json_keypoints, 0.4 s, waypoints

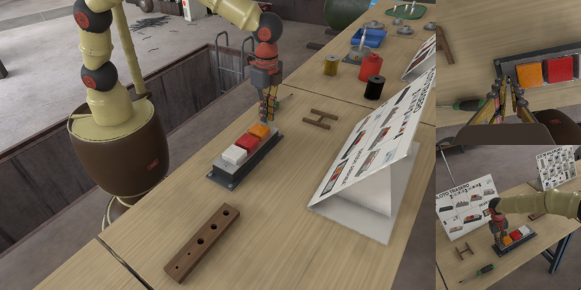R 619 211 87, 1 0 -100, -17 -98 0, 8. Base. Camera 1005 -461 628, -51 56 -65, 78 62 -8
{"arm": {"points": [617.7, 211.0, 207.4, 621.4, 224.8, 87.4, 616.5, 197.0, 87.3]}, "base": [0.0, 0.0, 0.000]}

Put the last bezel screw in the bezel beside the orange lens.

{"arm": {"points": [618.4, 211.1, 197.3, 621.9, 223.7, 77.3, 617.4, 198.4, 77.3]}}
